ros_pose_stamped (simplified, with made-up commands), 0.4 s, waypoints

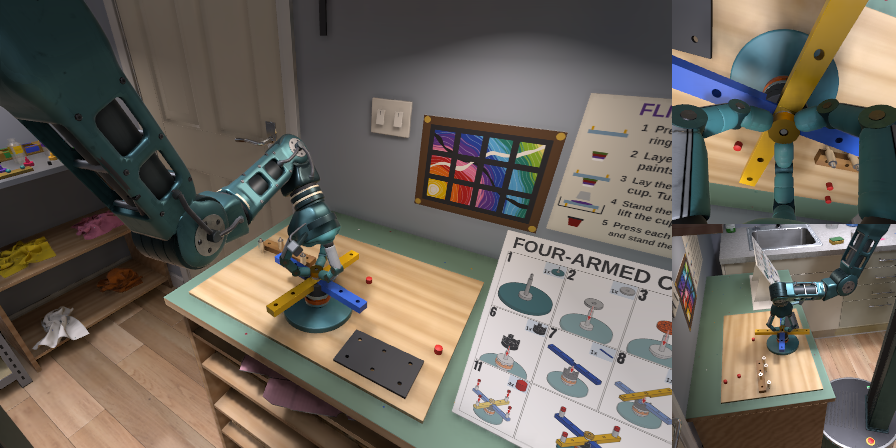R 420 125 98, 0 -1 -100, -11 99 -1, 23, tips 0 -20 136, 17 10 136, -17 10 136. Base. Camera 115 -361 547, 51 70 -50, 80 -59 -1
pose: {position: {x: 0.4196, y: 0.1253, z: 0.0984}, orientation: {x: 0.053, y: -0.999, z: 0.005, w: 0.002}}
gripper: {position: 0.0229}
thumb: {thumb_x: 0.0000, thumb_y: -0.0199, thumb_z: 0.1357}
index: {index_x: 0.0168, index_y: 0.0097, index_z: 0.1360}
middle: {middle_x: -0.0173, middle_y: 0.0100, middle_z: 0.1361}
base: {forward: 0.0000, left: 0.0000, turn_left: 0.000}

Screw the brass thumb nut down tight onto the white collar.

pose: {position: {x: 0.4205, y: 0.1251, z: 0.0996}, orientation: {x: 0.066, y: -0.998, z: 0.000, w: 0.000}}
gripper: {position: 0.0202}
thumb: {thumb_x: 0.0000, thumb_y: -0.0199, thumb_z: 0.1353}
index: {index_x: 0.0163, index_y: 0.0092, index_z: 0.1355}
middle: {middle_x: -0.0168, middle_y: 0.0095, middle_z: 0.1356}
base: {forward: 0.0001, left: 0.0000, turn_left: -0.001}
